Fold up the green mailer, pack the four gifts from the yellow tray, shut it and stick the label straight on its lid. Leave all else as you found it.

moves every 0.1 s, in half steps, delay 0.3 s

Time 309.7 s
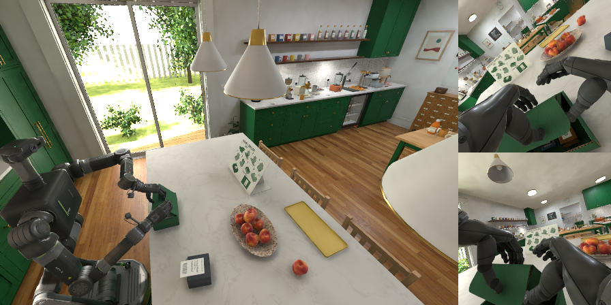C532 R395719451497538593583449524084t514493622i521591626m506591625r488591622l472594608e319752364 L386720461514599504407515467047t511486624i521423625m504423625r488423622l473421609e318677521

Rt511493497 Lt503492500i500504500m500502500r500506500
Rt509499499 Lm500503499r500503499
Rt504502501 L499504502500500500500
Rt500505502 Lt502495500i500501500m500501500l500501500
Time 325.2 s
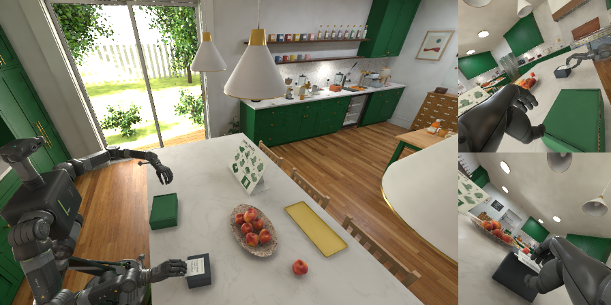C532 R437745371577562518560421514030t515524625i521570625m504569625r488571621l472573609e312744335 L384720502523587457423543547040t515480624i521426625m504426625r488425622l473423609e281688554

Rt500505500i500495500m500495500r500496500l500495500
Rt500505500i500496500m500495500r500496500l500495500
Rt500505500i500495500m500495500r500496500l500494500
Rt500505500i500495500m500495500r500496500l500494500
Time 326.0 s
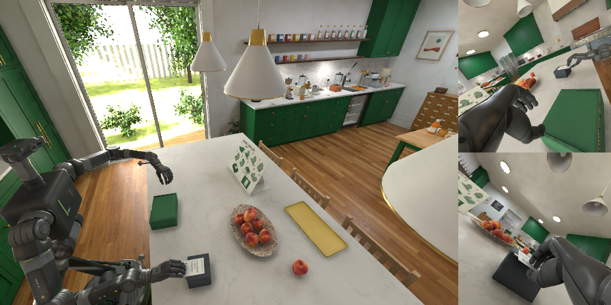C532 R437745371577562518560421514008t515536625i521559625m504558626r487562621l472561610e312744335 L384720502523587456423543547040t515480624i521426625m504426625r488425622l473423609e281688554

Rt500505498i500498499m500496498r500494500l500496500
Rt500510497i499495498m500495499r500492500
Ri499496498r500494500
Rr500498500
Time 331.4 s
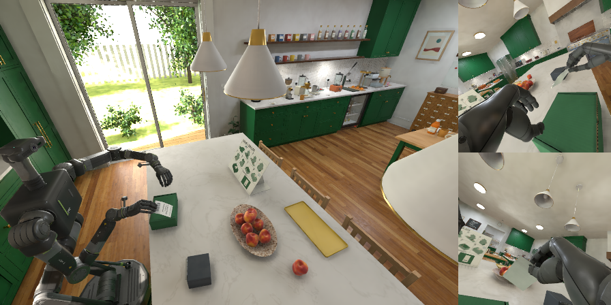C532 R385717448588542522545412486000t515543624i520555625m504553625r488549621l472552610e299759380 L385720496521587456425544550031t515476625i521430625m504430625r488429621l473427609e284689552

R491504525
R498498499
hold
hold
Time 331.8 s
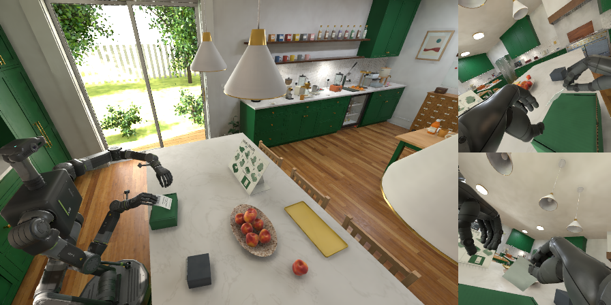C532 R379721466589541521544411486000t515543624i520555625m504553625r488549621l472552610e307756388 L386720495521587455426544550031t515476625i521430625m504430625r488429621l473427609e285689552

hold
hold
R499500496
hold
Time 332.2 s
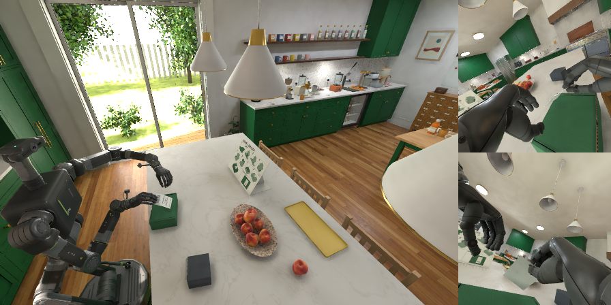C532 R379721466589541521544411486000t515543624i520555625m504553625r488549621l472552610e307756388 L385720495521587455426544550031t515476625i521430625m504430625r488429621l473427609e285689552

hold
hold
Rt500508497i500492497m501494497
hold
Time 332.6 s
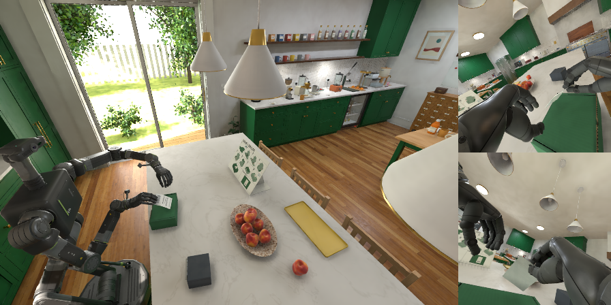C532 R379722466589541521544411486000t515543624i520555625m504553625r488549621l472552610e307756388 L386720495521587455425544550031t515476625i521430625m504430625r488429621l473427609e285689552

R499500498494496498500
R499504498485490496500
R499506498477486494500
R499508498473484492500
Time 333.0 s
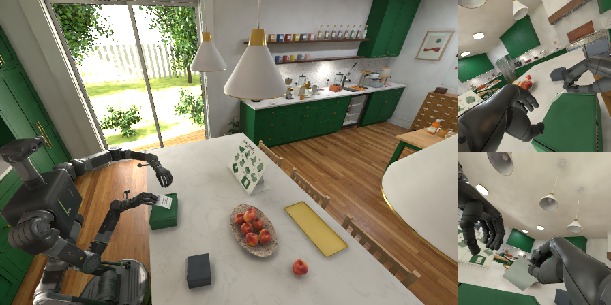C532 R379722466589541521544411486000t515543624i521554625m504553624r488549621l472552610e307756388 L386720495521587455426544550031t515476625i521430625m504430625r488429621l473427609e285689552

R497508497471482492500
R497510497471482492500
R497516497477486494500 L502500492
R495528496488492497500 L511508484
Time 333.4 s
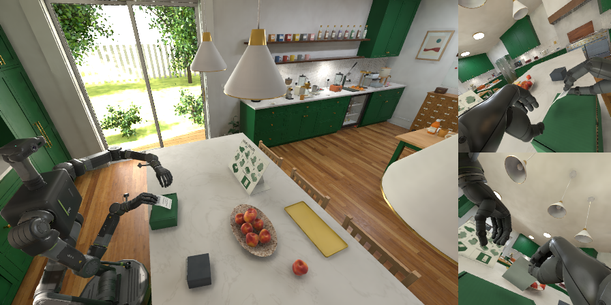C532 R379723466588541523541409504000t515543624i521554625m504553624r488549621l472552610e309756383 L386720495521587455425544550031t515476625i521430625m504430625r488429621l473427609e285689552

R491538495 L517514478e520500489
R489538495 L520518474
R491530495 L520514474
R491526493 L520516474
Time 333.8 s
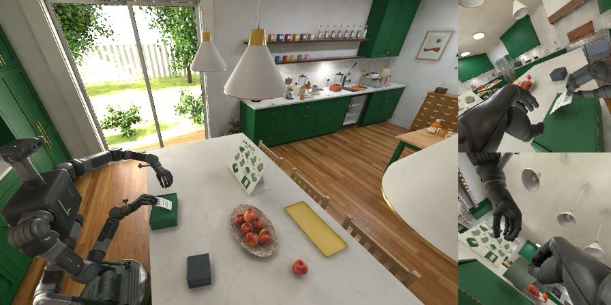C532 R379727466588541525537409519000t515543624i521554625m504553624r488549621l472552610e312756376 L387721494521587455425544550031t515476625i521430625m504430625r488429621l473427609e286689551

R489526495 L519516476
R487524494 L519516476
R491520495 L514512479
L508506488
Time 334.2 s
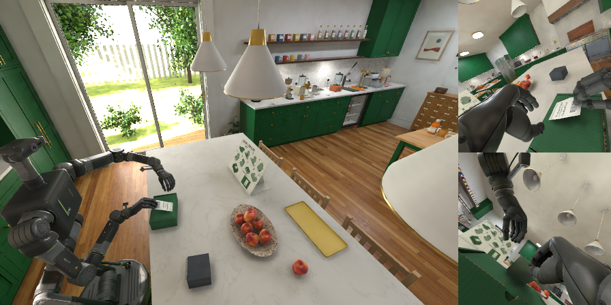C532 R377734465588541525537409519000t515543624i521554625m504553624r488549621l472552610e309757373 L391724489521587455425544550031t515476625i521430625m504430625r488429621l473427609e290690548

hold
L499498498
hold
hold
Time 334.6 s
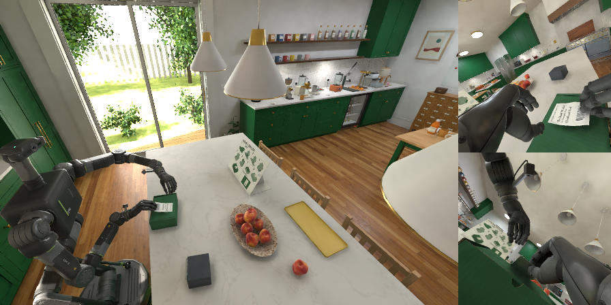C532 R376737465588541525537409519000t515543624i521554625m504553624r488549621l472552610e308757372 L394727487521587455425544550031t515476625i521430625m504430625r488429621l473427609e294692546

hold
hold
R497496497 L499496496
hold
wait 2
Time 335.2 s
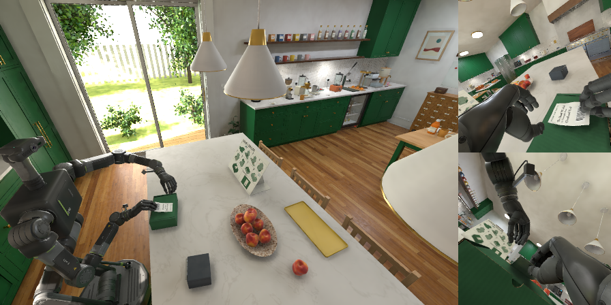C532 R376737465588541525537409519000t515543624i521554625m504553624r488549621l472552610e308757372 L394727486521587455425544550031t515476625i521430625m504430625r488429621l473427609e294692545

L513508462
L528518429
L534528410e554506455
L532528422e547506457
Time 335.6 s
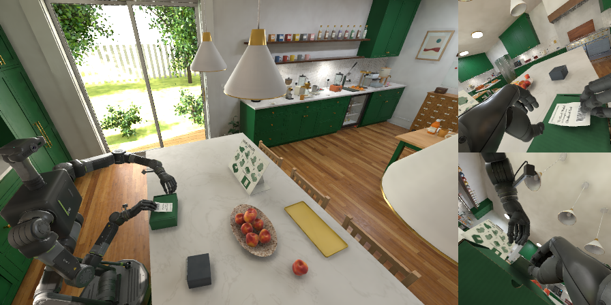C532 R376737465588541525537409519000t515543624i521554625m504553624r488549621l472552610e307757372 L394727486521587455425544550031t515476625i521430625m504430625r488429621l473427609e294692545

L521530441e534508466
L511530460
L502528480
L500526494
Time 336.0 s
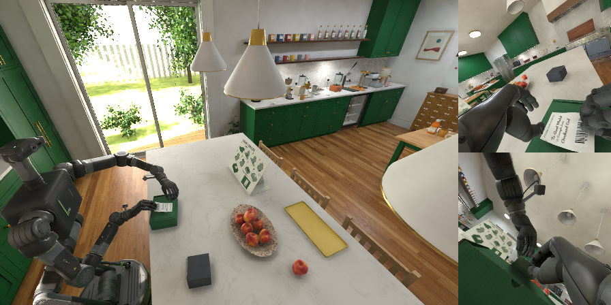C532 R376737465588541525537409518000t515543624i521554625m504553624r488549621l472552610e307757372 L399731473520587455426544551031t515476625i521430625m504430625r488429621l473427609e302693538

L498526499
L498524499
L499514498
Rt500510496i500491496m500494497l500499500 L497510497
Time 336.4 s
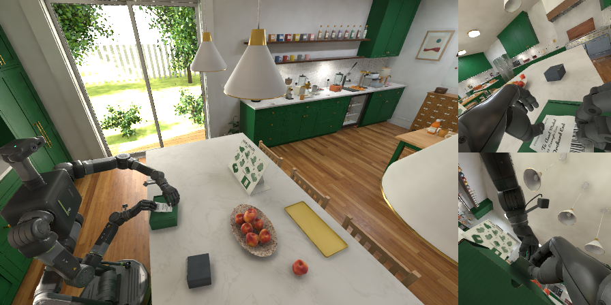C532 R376737465588541525537409519000t515543624i521554625m504553624r488549621l472552610e307757372 L401737467521587455425544550031t515476625i521430625m504430625r488429621l473427609e305696535

L490510493t498504501
L482510489t498505501
L479514488t498507501
L479516488t500509501
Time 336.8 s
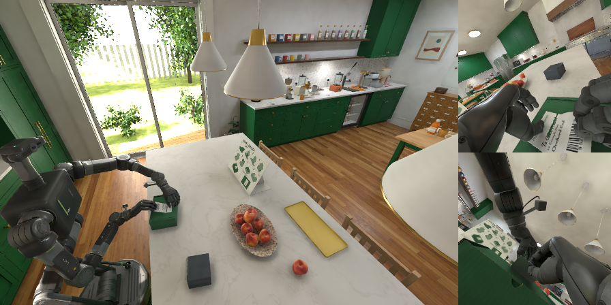C532 R376737465588541525537409519000t515542624i521554625m504552624r488549621l472552610e308757372 L401740468521587455425544550028t517473624i521430625m504430625r488429621l473427609e305698534

L478520490t502511502
L480524490t503514503
Lt504517504
Lt504520504
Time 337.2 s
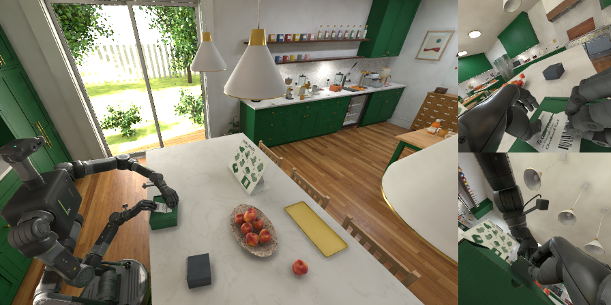C532 R376737465588541525537409518000t515542624i521554625m504552624r488549620l472551610e308757372 L399740467522587455426544550023t512468622i521430625m504430625r488429621l473427609e303697536

Lt505523504
Lt506526504
Lt507528504
Rt500505499i500496499m500497499 L490520493t507530504
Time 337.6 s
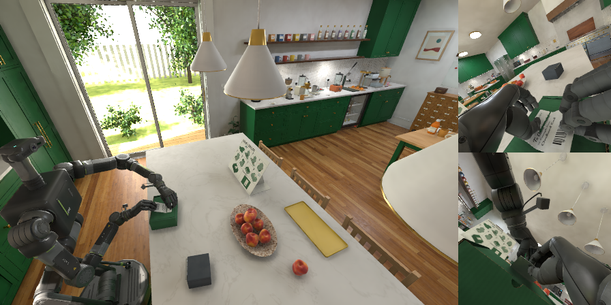C532 R376737465588541525537409518000t515542624i521553625m504552624r488549620l472551610e308757372 L397741467522587455426545550020t512465621i521430625m504430625r488429621l473427609e302698537

R499496498t499500500i500499500m500499500 Lt507531503
R499494498t500499500i500501500m500501500r500501500l500501500 Lt507533503
R499494498t500498500i500502500m500502500r500502500l500502500e507500498 Lt506534502
R497494497i500503500m500503500r500503500l500503500 L490524493t505534502
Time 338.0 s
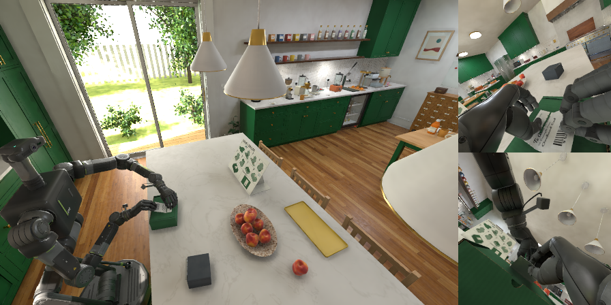C532 R376737465588541525537409518000t515542624i521554625m504552624r488549621l472551610e308757372 L397741466523587455426545550022t514467622i521430625m504430625r488429621l473427609e302698537

R497494497t500498500i500503500m500504500r500504500l500504500 Lt504535501
Rt499493499i500506500m500507500r500509500l500510500 Lt503536501
Rt499492499i500504500r500509501 Lt503536500
R495496496t499493499m500504501r500507501l500508500 Lt502537500
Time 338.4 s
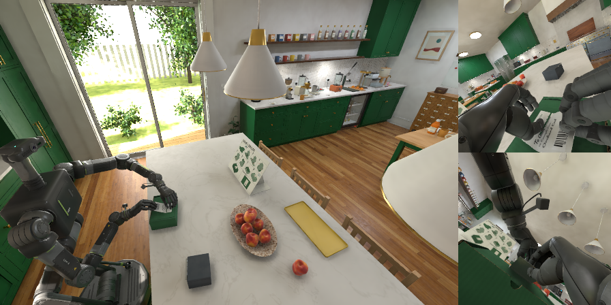C532 R376736465588541525537409518001t515539625i522556625m504554624r488551620l473553610e308757372 L398740466523587455426545550025t517470623i521430625m504430625r488429621l473427609e302698537

R488496497i500501500m500502501r500504501 Lt502537500
R483498495t498499499 Lt501534500
R483498495
R481498495t499503499 Lt496529499
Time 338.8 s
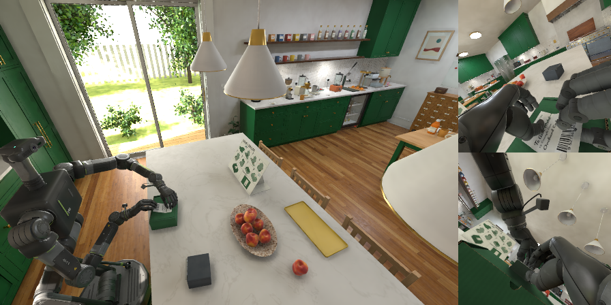C532 R375736465588541525537409518016t516530624i522560625m504560625r488560621l473563610e308757372 L398740466523587455426545550028t518474623i521430625m504430625r488429621l473427609e303697537

R478496496t500504499 Lt495527499
R474496495t500505499 Lt492525500
R471494494t501506499 Lt489522500
R471496494t501506499 Lt487518500
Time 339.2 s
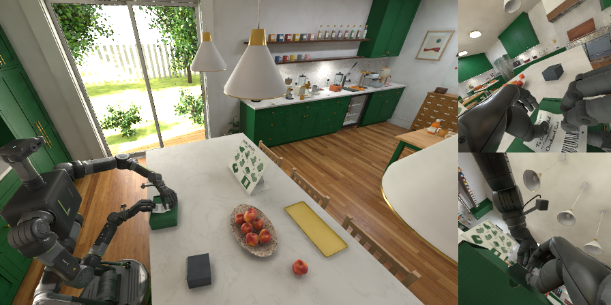C532 R374736464588541525537409518020t514527624i522561625m504561625r488562622l473565610e307757371 L397739466522587455425544550034t525479624i521430625m504430625r488429621l473427609e303697537

R471496494t501506499 Lt486516500
R472496494t501507499 Lt484513500
Lt483511500
Rt501507499 Lt481510501
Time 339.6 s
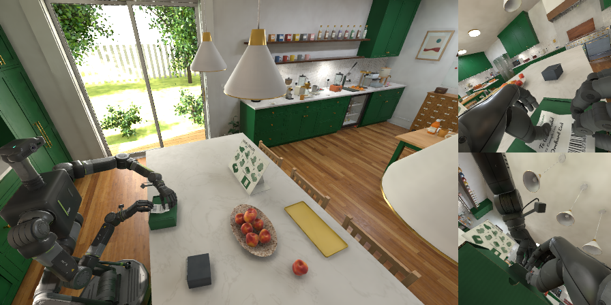C532 R370736463588541525537409519018t514529625i522561625m504561625r488562622l473565610e305758370 L396739466520587455425544550039t527484624i521430625m504430625r488429621l473427609e303696537

Rt500503499 Lt480509501
R502500501t500498500 Lt478508500
Rt499496501 Lt479509500
Lt478508499
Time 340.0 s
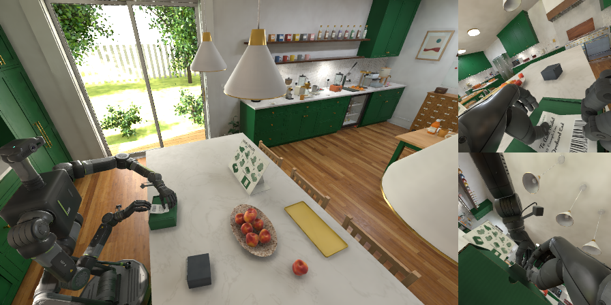C532 R366736462588541525537409518012t515535624i522561625m504561625r488562622l473565610e303758369 L396740466520587455425543550036t524481623i521430625m504430625r488429621l473427609e303696537

Lt477507499
Lt477507499
Lt478508499
hold
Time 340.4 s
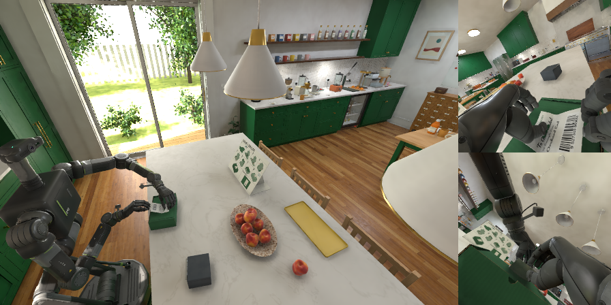C532 R365735462588541525537409518014t515532624i522561625m504561625r488562622l473565610e303758370 L395740465520587455425543550033t520478624i521430625m504430625r488429621l473427609e303696537

R506502502
R508504502 Lt486515500
R510504503 Lt487516501
Lt488517501
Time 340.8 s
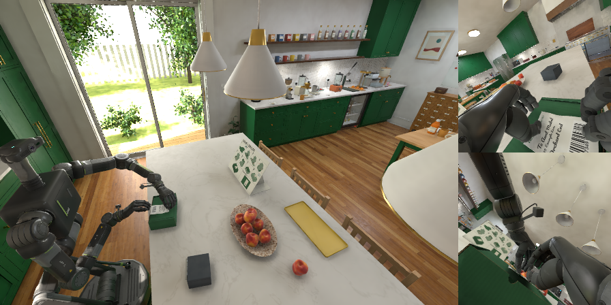C532 R366736462588541525537409518015t515532625i522561625m504561625r488562622l473565610e303758370 L395740465521587455425544550026t510471622i521430625m504430625r488429621l473427609e303697537

Lt489518501
Lt490519501
Lt491520501
R504500493t500497500i499504501m500503500r500503500l500503500 L505526504t492521502
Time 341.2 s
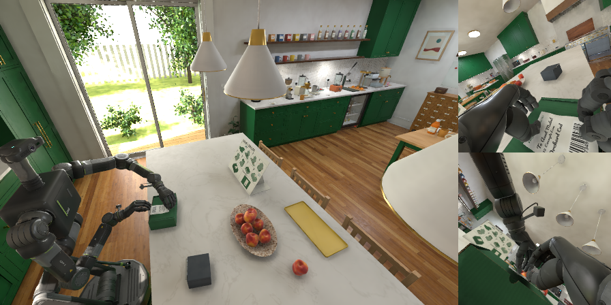C532 R366736463588541525537409518015t515532625i522561625m504561625r488562622l473565610e303758370 L395740465521587455425544550025t509470622i521430625m504430625r488429621l473427609e303697537

R503490468t500492500i499509501m500509500r500509500l500508500 L504522501t493522502
R501482438t500487500i500514500m500514500r500511500l500513500 L504518499t494523502
R500476419t500483500i500517500m500516500r500512500l500513500e501488423 L503516497t495523501
R503472414t500483500i500516500m500516500r500513500l500513500 L499514496t496523501
R513460410499500502500r500513500 L485516496
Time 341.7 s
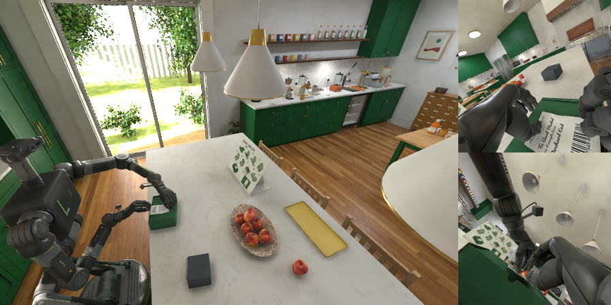C532 R366735461588541525537409518021t515529625i521565626m504564625r488565622l473568610e303758368 L396740465521587455426544550026t511471623i521430625m504430625r488429621l473427609e303697537

R526448406499498504500 L469516498t498521501e485492517
R545444405497496512500l500504499 L460518501t500521501
R563448410495492519500e565434402 L456518500t503521501
R578454416491488526500e585410397 L455520496t505520501
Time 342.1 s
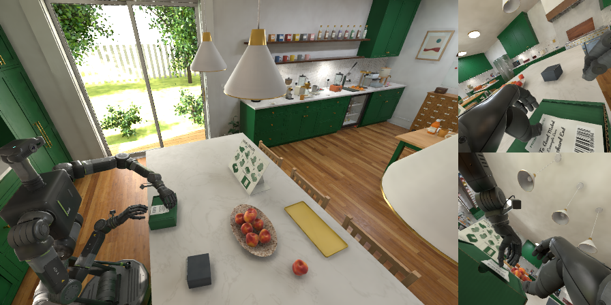C532 R367730445587541525538409519059t515510625i521584626m504584625r488581622l473584610e303755353 L396739464522587455426544550030t510475624i521430625m504430625r488429621l473427609e303696537

R585460420489484530500e589382390 L456520494t506520501
R588464423490484535500e578362391 L457520492t507520501
R590464423490484537500 L455520491t508520501
R588462423490484537500 L453520489
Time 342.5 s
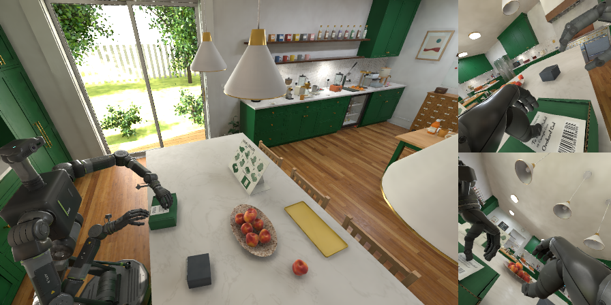C532 R378721427581552528546415524063t515508625i521585626m504585625r488586622l473588609e314743334 L390739464522587456426545550031t509476624i521430625m504430625r488429621l473427609e299692541

R581462427491486533500 L457520492t507520501
R551472452496492522500 L468518495
hold
L488518499
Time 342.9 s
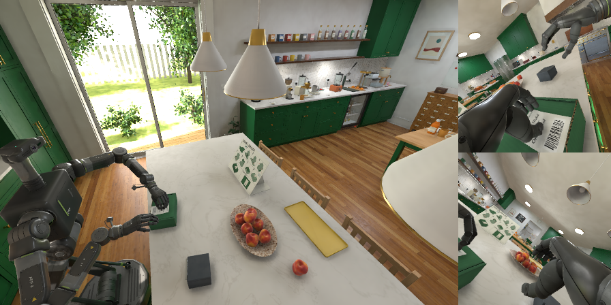C532 R395715412563571532561429536063t515508625i521585626m504585625r488586622l473588609e327714314 L383740463522587456426545550031t514476624i521430625m504430625r488429621l473427609e297687544

R499500504500500500500
Lt503518502
Lt502520501i500497500m500497500r500497500l500497500
L490502499t502527500i500492500m500492500r500492500l500492500
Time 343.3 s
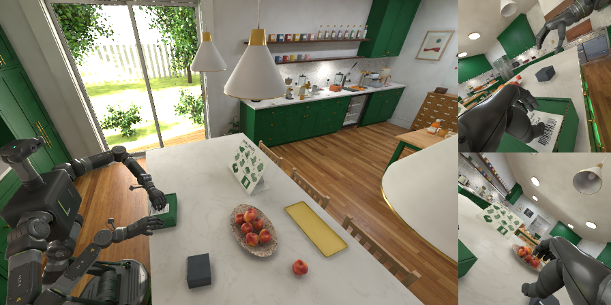C532 R401712406555577533566436539063t515508625i521585626m504585625r488586622l473588609e328702309 L380740463522587456426545550032t516477624i521430625m504430625r488429621l473427609e296685545

L490478499t502535498i500487500m500487500r500487500l500488500
L488452505t502537496i500488500m500488500r500488500l500490500
L486436515499498502500t500528495i500492500m500492500r500492500
L479432540502494501500t498500500e467430522
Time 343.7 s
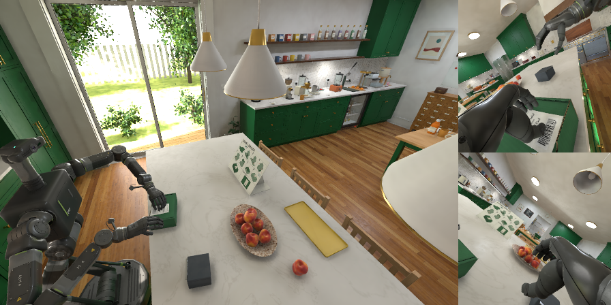C532 R401712406555577533566436539063t515508625i521585626m504585625r488586622l473588609e328702309 L380739462521587455426544550043t518483625i521425625m504425625r488424622l473422609e296685545

L469442566504488501500t497482503l500498500e448434531
L463454587504486501500t497479503l500498500e429448538
L459464596503484503500t498485501
L458466598503484503500
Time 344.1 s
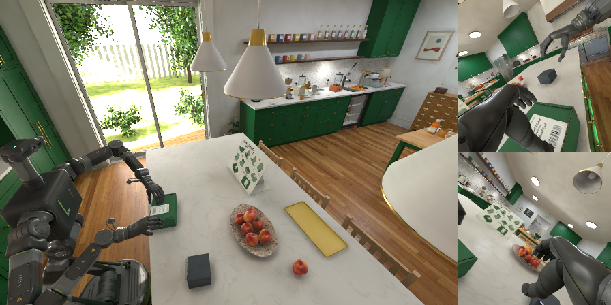C532 R401712406555577533566436539063t515508625i521585626m504585625r488586622l473588609e328702309 L377728467521588457424543549081t518511622i521415625m504415625r487414622l473414609e294675547

L460466599505484504500
L460468597506486502500
L461468595506486502500e414496524
L460468597506484502500e414496519
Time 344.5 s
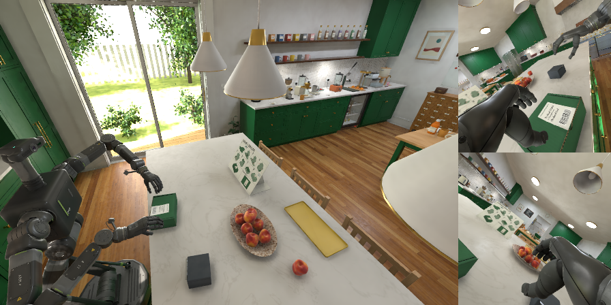C532 R401712406555577533566436539063t515508625i521585626m504585625r488586622l473588609e328702309 L370721485525589462419541542063t515493624i521415625m504415625r487414622l473412609e279666554

L459466596505484504500e417500514
L460468599505484504500e420508511
L460468597505484504500e426508506
L471474575
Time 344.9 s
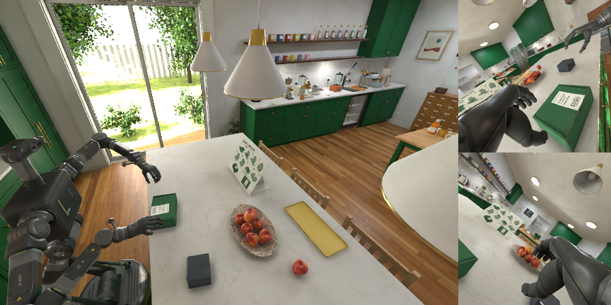C532 R401712406555577533566436539063t515508625i521585626m504585625r488586622l473588609e328702309 L363715504528591468414538534062t515492624i521415625m504415625r487414622l473412609e262665559

L483486537502494501500
L495496509
hold
hold
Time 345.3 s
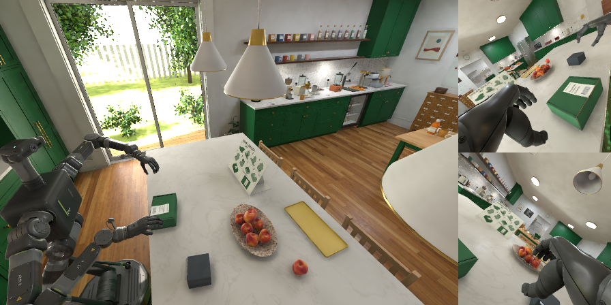C532 R401712406555577533566436539063t515508625i521585626m504585625r488586622l473588609e328702309 L356710521529592472411536528062t515492624i521415625m504415625r487414622l473412609e248667561

hold
L500498500
hold
L501500502
hold
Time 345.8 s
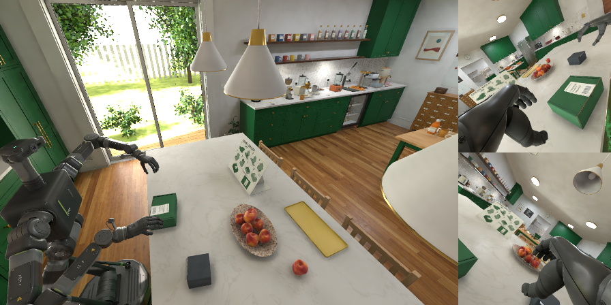C532 R401712406555577533566436539063t515508625i521585626m504585625r488586622l473588609e328702309 L356710521529592473411536527062t515492624i521415625m504415625r487414622l473412609e247667561

hold
hold
L519512462498506499500t500497500i500503500m500503500r500503500l500503500
L538526423496514499500t500491500i500509500m500509500r500509500l500509500
L552538396494520498500t500488500i500512500m500512500r500512500l500511500
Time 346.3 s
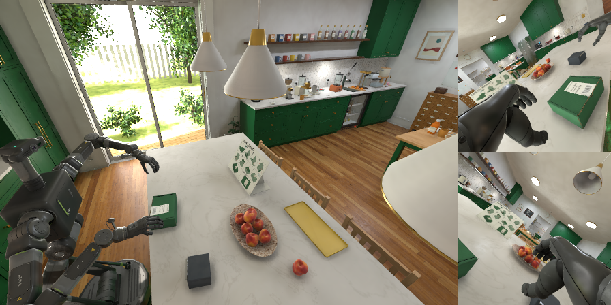C532 R401712406555577533566436539063t515508625i521585626m504585625r488586622l473588609e328702309 L357710521529592473411536527062t515492624i521415625m504415625r487414622l473412609e247667561

L554538397494518498500t500489500i500512500m500512500r500512500l500511500e597498486
L554536397495518496500t500491500i500505500m500505500r500505500l500504500e599502480
L551534398495518496500t500498500i500504500m500504500r500504500l500504500e598512476
L549538398493518496500t500497500e597532471
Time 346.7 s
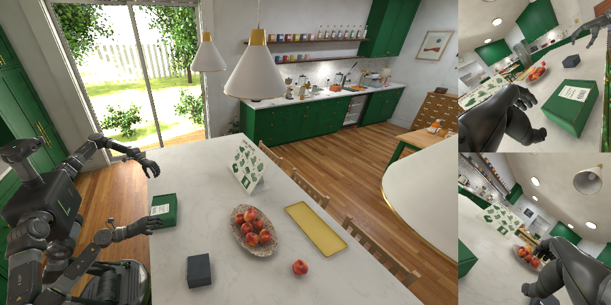C532 R401712406555577533566436539063t515508625i521585626m504585625r488586622l473588609e328702309 L362714510527591469413537533047t515485624i521422626m504422625r487422622l473421609e257667560

L549536398493518496500i500503500e592540468
L549538398493518496500t500492498i500505499m500503499e592548459
L551536400495516496500t500499500i500501500m500501500e588552454
L542540416497514497500i500499500m500499500e573556456
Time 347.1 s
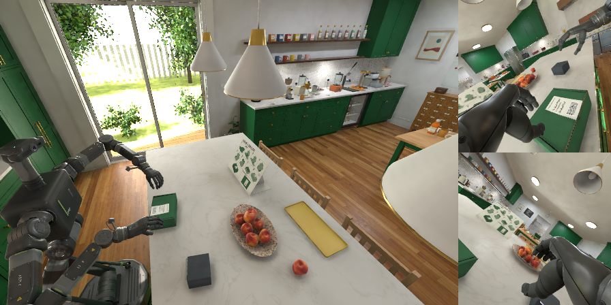C532 R401712406555577533566436539063t515508625i521585626m504585625r488586622l473588609e328702309 L373721490524589462418540542034t515478624i521430626m504429625r488429622l473427609e276669556

L533542434497510497500m500499501e557552460
L522548458e538550469
L515552475i500499500e525546476
L509548490e513542485
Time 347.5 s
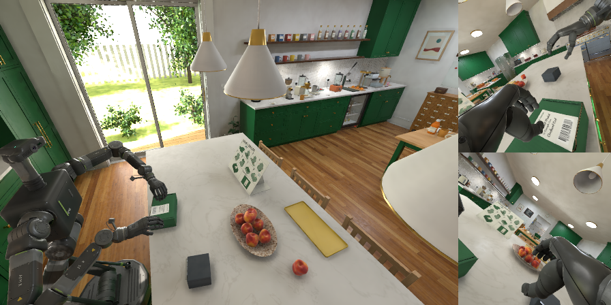C532 R401712406555577533566436539063t515508625i521585626m504585625r488586622l473588609e328702309 L382729470521588457424542550028t515475624i521432625m504431625r488430622l473428609e293679548

L505536497e507532490
L502520501
L499514502
L506512502t498505501
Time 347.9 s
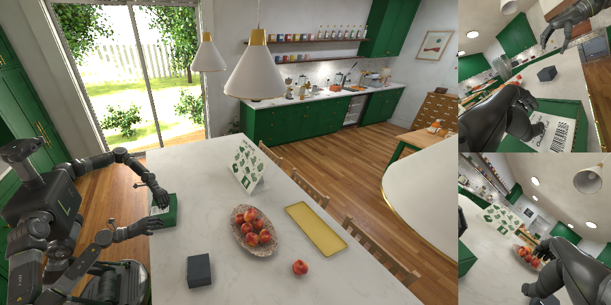C532 R401712406555577533566436539063t515508625i521585626m504585625r488586622l473588609e328702309 L386739464520587455426543551030t515476624i521430625m504430626r488430622l473428609e298688543

L516510502t497506501
L524510503t496507501
L528510506
L527510508t494508502
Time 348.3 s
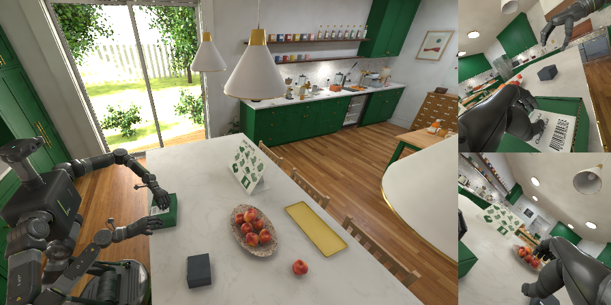C532 R401712406555577533566436539063t515508625i521585626m504585625r488586622l473588609e328702309 L387740464521587455426544551027t518472623i521430625m504430626r488430622l473428609e299690542

L525510507t493509502
L526512509t491509502
R501500502 L526514509t490509501
L528514510t489510501
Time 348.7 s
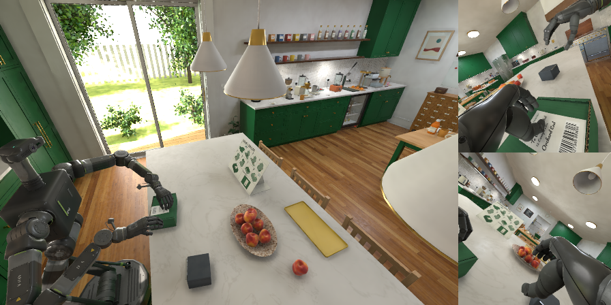C532 R401712406555577533566436539063t515508625i521585626m504585625r488586622l473588609e327702309 L391740464521587455426544551027t519473623i521430625m504430626r488430622l473428609e301692540

L525514509t488510500
L518514509t488510500
Lt487510500
Lt487510500
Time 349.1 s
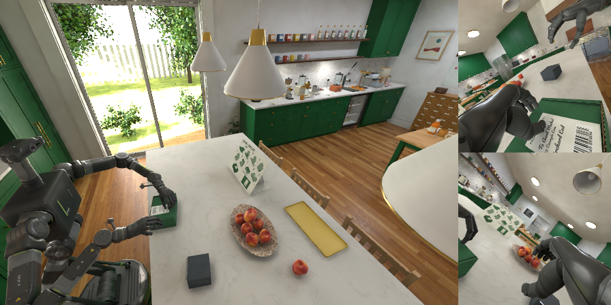C532 R400712406555577533566436539063t515508625i521585626m504585625r488586622l473588609e327702309 L396740465520587455426544551029t519474625i521430625m504430626r488430622l473428609e303695537

L502516507t487510500
Lt487510500
Lt487510500
Lt486510500
Lt486511500
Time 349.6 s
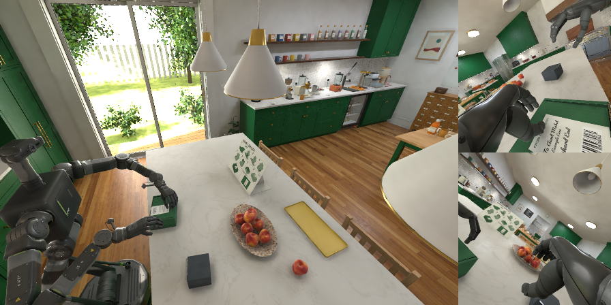C532 R400712406555577533566436539063t515508625i521585626m504585625r488586622l473588609e327702309 L398739465520587455426544550030t517475624i521430625m504430626r488430622l473428609e304696536

hold
L502506509
L500490508
L484480504501506498500t490512500
L455478496499514498500e479490523
L429484488499522498500t503501500
L415490485499526498500t509493500
